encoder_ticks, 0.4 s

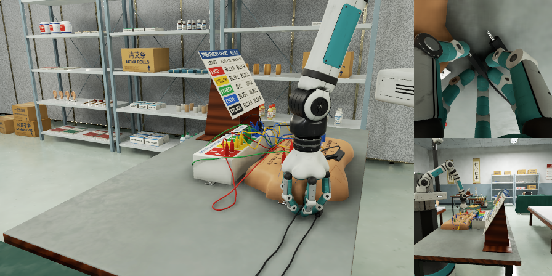R joints -86 48 113 -2 19 -42, 97 456 16, 1 -1 -100, -64 77 -2, 30, tips 0 -41 145, 20 -7 147, 8 11 147, -8 11 147, -20 -6 147. Torso joints 767. Base. Camera -521 894 395, 92 -30 -27, -31 -95 -1
1072,2598,3331,2023,2268,1572,30,0,-41,145,20,-7,147,8,11,147,-8,11,147,-20,-6,147,767,0,0,2048

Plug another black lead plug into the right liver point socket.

1073,2578,3341,2024,2279,1570,30,0,-41,146,20,-6,147,8,11,147,-8,11,147,-20,-7,147,767,0,0,2048
